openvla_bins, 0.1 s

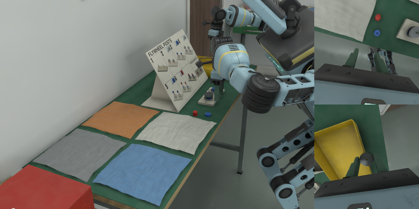R 332 -331 1964, -5 86 51, 50 -42 75, 41. L 251 -38 1354, 3 88 46, 41 -44 80, 47. Base. Camera 721, -4 -89 -46

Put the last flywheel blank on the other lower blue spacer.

128 128 128 128 128 128 84 128 128 128 128 128 128 109 129 138 122
